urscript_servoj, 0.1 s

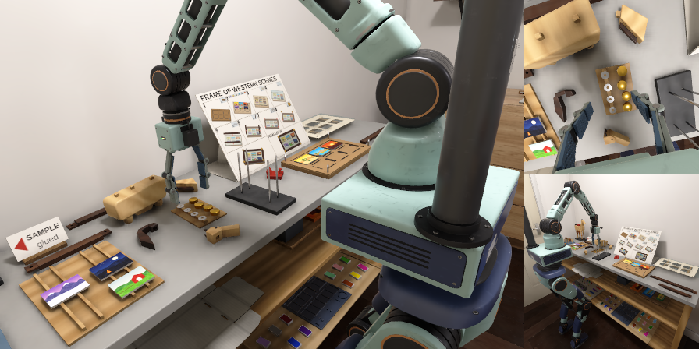R joints -13 41 -1 99 0 40 12, 531 110 82, 0 -1 -100, 1 -100 1, 85. Torso joints 384. Base. Camera -164 573 477, 62 -66 -41, -75 -66 -6
servoj([-0.2272, 0.7153, -0.0098, 1.7287, -0.0010, 0.6968, 0.2065])
rq_move(98)
set_torso([0.384])
set_base([0.000, 0.000, 0.0000])

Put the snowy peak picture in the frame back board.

servoj([-0.3417, 0.7409, -0.0044, 1.6839, 0.0058, 0.7177, 0.3114])
